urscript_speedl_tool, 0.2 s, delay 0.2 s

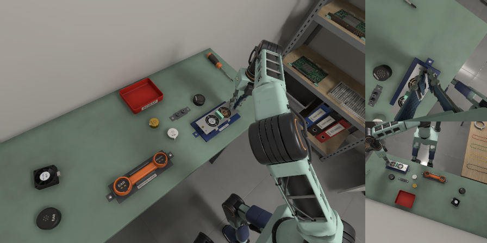R 332 667 520, 0 100 0, 100 0 -9, 9. Base. Camera 722, 13 84 52, 99 -15 0

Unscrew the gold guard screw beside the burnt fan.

speedl(in_tool([0.003, 0.009, -0.001, 0.01, -0.02, -2.23]), a=5)
rq_move(255)
set_base([0.000, 0.000, 0.00])
